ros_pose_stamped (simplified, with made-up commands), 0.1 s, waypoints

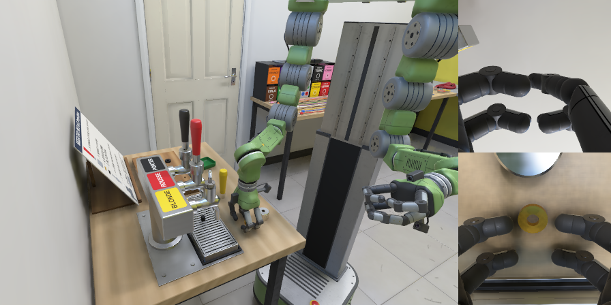R 484 -71 3, 0 0 -100, 29 96 0, 35, tips 18 -25 131, 18 25 131, -18 24 130, -18 -24 130. L 522 280 285, 92 -36 -16, 40 85 35, 0, tips 0 0 147, 18 -11 108, -18 -11 108, -18 11 108. Base. Camera 1010 352 605, -64 -62 -45, -71 70 4
right_pose: {position: {x: 0.4838, y: -0.0714, z: 0.0034}, orientation: {x: -0.144, y: -0.990, z: 0.000, w: 0.001}}
right_gripper: {position: 0.0345}
right_thumb: {thumb_x: 0.0180, thumb_y: -0.0252, thumb_z: 0.1310}
right_index: {index_x: 0.0184, index_y: 0.0253, index_z: 0.1312}
right_middle: {middle_x: -0.0184, middle_y: 0.0245, middle_z: 0.1305}
right_ring: {ring_x: -0.0184, ring_y: -0.0244, ring_z: 0.1301}
left_pose: {position: {x: 0.5218, y: 0.2802, z: 0.2849}, orientation: {x: 0.273, y: 0.712, z: -0.006, w: 0.647}}
left_gripper: {position: 0.0000}
left_thumb: {thumb_x: -0.0001, thumb_y: -0.0001, thumb_z: 0.1468}
left_index: {index_x: 0.0184, index_y: -0.0111, index_z: 0.1081}
left_middle: {middle_x: -0.0184, middle_y: -0.0112, middle_z: 0.1080}
left_ring: {ring_x: -0.0184, ring_y: 0.0114, ring_z: 0.1082}
base: {forward: 0.0000, left: 0.0000, turn_left: 0.000}

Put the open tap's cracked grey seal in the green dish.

right_pose: {position: {x: 0.4840, y: -0.0719, z: 0.0037}, orientation: {x: -0.140, y: -0.990, z: 0.001, w: 0.004}}
right_gripper: {position: 0.0347}
right_thumb: {thumb_x: 0.0180, thumb_y: -0.0259, thumb_z: 0.1310}
right_index: {index_x: 0.0184, index_y: 0.0249, index_z: 0.1311}
right_middle: {middle_x: -0.0184, middle_y: 0.0250, middle_z: 0.1304}
right_ring: {ring_x: -0.0184, ring_y: -0.0240, ring_z: 0.1300}
left_pose: {position: {x: 0.5217, y: 0.2799, z: 0.2848}, orientation: {x: 0.273, y: 0.712, z: -0.008, w: 0.647}}
left_index: {index_x: 0.0184, index_y: -0.0118, index_z: 0.1096}
left_middle: {middle_x: -0.0184, middle_y: -0.0118, middle_z: 0.1078}
left_ring: {ring_x: -0.0184, ring_y: 0.0105, ring_z: 0.1093}
base: {forward: -0.0004, left: -0.0006, turn_left: 0.000}
